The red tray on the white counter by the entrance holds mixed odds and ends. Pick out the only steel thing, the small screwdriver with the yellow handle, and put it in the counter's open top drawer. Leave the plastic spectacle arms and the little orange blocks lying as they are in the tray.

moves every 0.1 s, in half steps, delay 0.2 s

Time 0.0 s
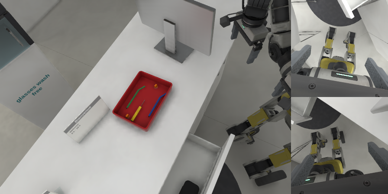C560 R564655379500600500474500597110e599623437 L581651314500600500474500596110e624618261

hold
R500496500 L500496500
R500484500e500486500 L500486500e500486500
R500470500e500468500 L500470500e500468500
R500460500e500458500 L500458500e500458500
R500450500e500456498 L500450500e500458502
R500450500e501458496 L500452500e500458502
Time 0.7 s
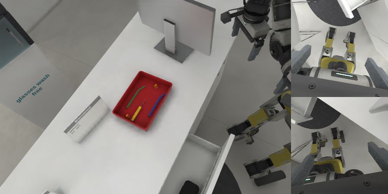C560 R564651379500600500474500597110e599620437 L581646314500600500474500596110e624615261

R500458500e500460498 L500458500e500460500
R500462500e500460500 L500460500e500460500
R500460500e500460500 L500458500e500460500
R500460500e500460500 L500460500e500460500
R500460500e500460500 L500462500e500460500
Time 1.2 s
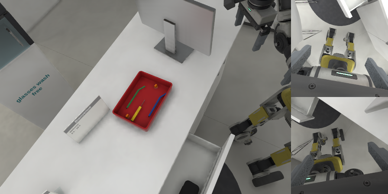C560 R564638379500600500474500596110e599608437 L581634314500600500474500596110e624604261

R500462500e500460500 L500462500e500460500
R500462500e500460500 L500460500e500460500
R500464500e500460502 L500464500e500460498
R500472500e499462506 L500472500e501460496
R500486500e499478504 L500486500e501476496
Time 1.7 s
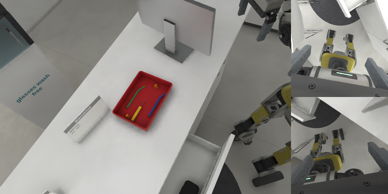C560 R564627379500600500474500596110e599597437 L581623314500600500474500596110e624592261

hold
hold
hold
hold
R502514502495486503482e480522523
R501532504489470506463e471542542
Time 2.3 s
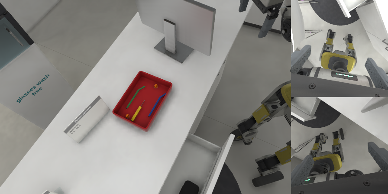C560 R564624379500600500474500597110e599592437 L581620314500600500474500596110e624587261

R501546506485460508500e478550551
R503552507482454509481
R507556505480452509500
R507558505477452507482
R509560505475454506500
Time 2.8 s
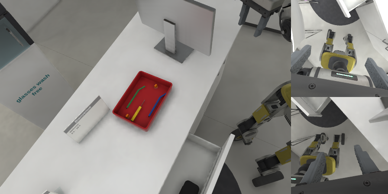C560 R564634380495599489447507585054e594603448 L581620314500600500474500596110e624587261

R513562506473456504500
R517562507471456502500
R517564507467458501500
R521568507466462499500
R525570506464464497500
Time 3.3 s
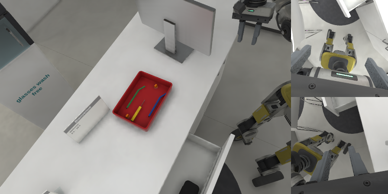C560 R567651381500593463416520551036e592628463 L581620314500600500474500596110e624587261

R528570502461466492500
R531572499457470489500e545652495
R531574495455478487500e565646482
R532576491453484487500 L500500500
R528580476451488489500
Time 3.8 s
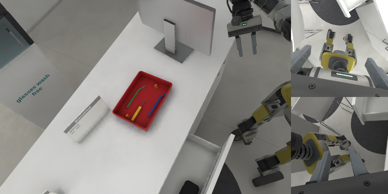C560 R574670382521573435407536509036e598668468 L581620314500600500474500596110e624587261

R522584459453496493500
R509582439457504506500
R496576422465512519500
R481566412475518531500
R469558408482520542500
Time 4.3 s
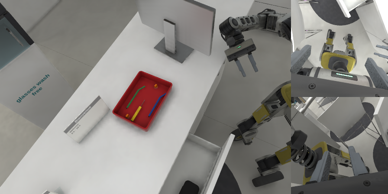C560 R581693373531536412409539485036e622701454 L581620314500600500474500596110e624587261

R457544409489522547500
R448530413495526548500
R439516420501528549500
R434504427505528547500
R427492436509528546500
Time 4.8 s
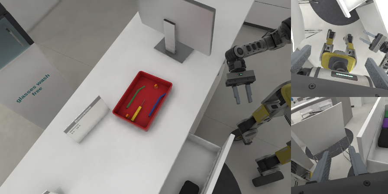C560 R572707348502526404400501498036e630715435 L581620314500600500474500596110e624587261

R420480443513528545500e463534426
R410464452516530543500e452532414
R404452463518532541500e438526412
R401440475523534536500e423518409
R403432485524534530500e412506410
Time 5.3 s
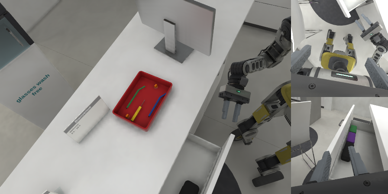C560 R552704330466528410411459520036e622724416 L581620314500600500474500596110e624587261

R416434495521530523500e416494425
R433446500518524517500e427488445
R463468503509514509500e458490469
R488490502
hold
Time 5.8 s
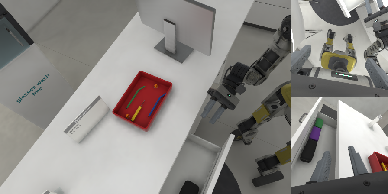C560 R529688326436532430433433531036e600725395 L581620314500600500474500596110e624587261

R500500502500500500500
hold
R498500502502502500500
R479498507506514501500
R457496514510526501500
R440492521514536500500
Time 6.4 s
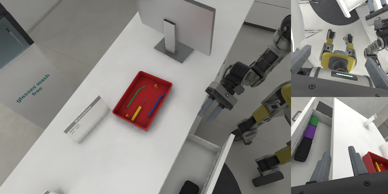C560 R527686327434532432434431531036e598725393 L581620314500600500474500596110e624587261

R429490526519542497500
R427486529518542491500
R426484531517542484500
R426484533514538476500
R428486534511534469500
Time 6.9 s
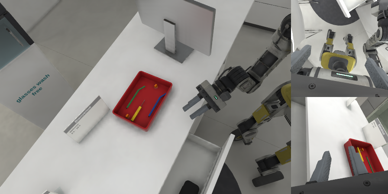C560 R510684333417542462444428542036e588719382 L581620314500600500474500596110e624587261

R430490534506528462500
R432492532498520457500
R433498530491510454500
R430506532487502455500
R429516530482494459500
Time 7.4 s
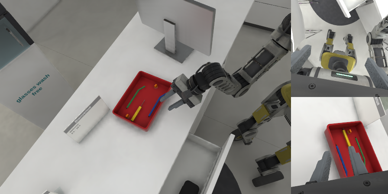C560 R491681342428569489438443554036e567701369 L581620314500600500474500596110e624587261

R429526528478488460500
R434536522475486466500
R439546515476486472500
R446556506481488479500
R458562498484490485500
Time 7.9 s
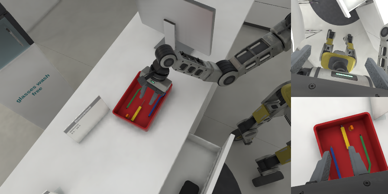C560 R472686350461588471419483556036e551680373 L581620314500600500474500596110e624587261

R473556494491494493500
R483544493
R491524495498500502500
hold
R500502502500502500500
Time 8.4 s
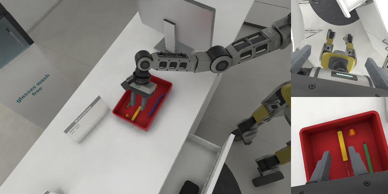C560 R463700349476588458413500550036e546668380 L581620314500600500474500596110e624587261

R500502502
hold
hold
R497502504495498503500
R495506503491498507500
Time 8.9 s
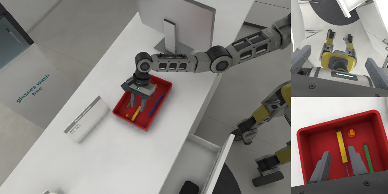C560 R462701349476587458414500551036e546669380 L581620314500600500474500596110e624587261

R492524499491500507500
R489540490
R490540486
R493530491
R497516495
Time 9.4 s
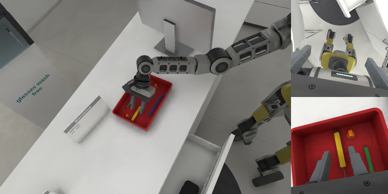C560 R460707348473584453413500550036e546672381 L581620314500600500474500596110e624587261

hold
hold
R500504500500500500464
hold
hold
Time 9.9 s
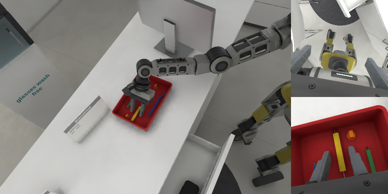C560 R460710347472584453413500550036e546671381 L581620314500600500474500596110e624587261

R500506500
hold
hold
R514474502
R530444503
R545422495
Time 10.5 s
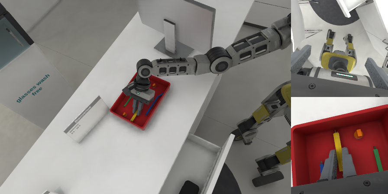C560 R460709347472584453414500550011e546671381 L581620314500600500474500596110e624587261

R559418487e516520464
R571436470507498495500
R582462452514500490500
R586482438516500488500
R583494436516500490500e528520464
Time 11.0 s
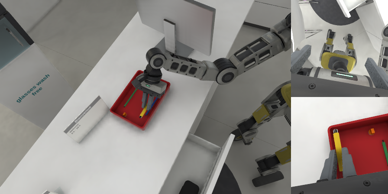C560 R475691343474586456413499550011e551679373 L581620314500600500474500596110e624587261

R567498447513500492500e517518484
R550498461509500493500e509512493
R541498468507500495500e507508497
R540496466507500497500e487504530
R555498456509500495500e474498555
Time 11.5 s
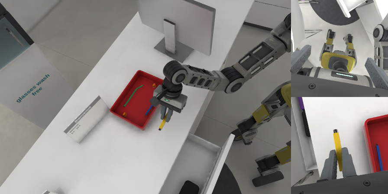C560 R493690329480592467414499550011e557684365 L581620314500600500474500596110e624587261

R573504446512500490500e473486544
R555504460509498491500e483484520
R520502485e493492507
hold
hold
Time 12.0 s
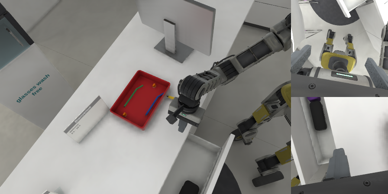C560 R506690318485596475413499550000e552682373 L581620314500600500474500596110e624587261

hold
R505498497489508494512e499506508
R507496493478518487524e499512518
R507494491468524487500e502522529
R506494485461526490512e507534535
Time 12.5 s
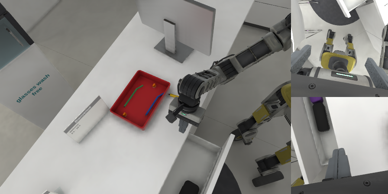C560 R507689317487594470416505554015e552683374 L581620314500600500474500596110e624587261

R504498484458528498500e520550531
R500500488457528504500
R495502491460530512500
R490504497463532519500
R489506504468534522500
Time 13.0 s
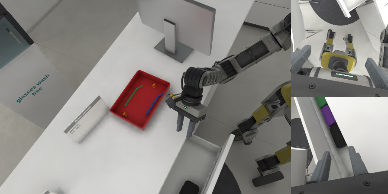C560 R508688314477578441432530566036e556694382 L581620314500600500474500596110e624587261

R488508512474536524500
R488510525482540526500
R498498500500500500500
hold
R500500500
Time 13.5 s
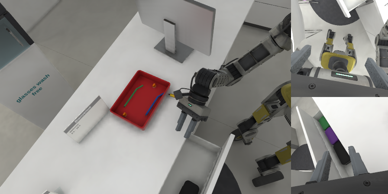C560 R506689314459564435440535572036e565705385 L581620314500600500474500596110e624587261

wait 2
R500500498492512497500
R499498496487524494500
R496498497482532497500
R495500503480536501500
R494502515483538507500
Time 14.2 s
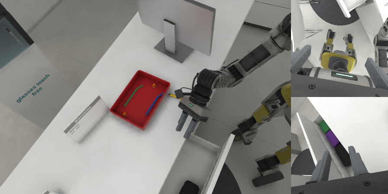C560 R506689314454561436448540575036e568707384 L581620314500600500474500596110e624587261

R492504525486538514500
R492508541493536519500
R496512556501536520500
R500512569510538516500
R502512577517538509500
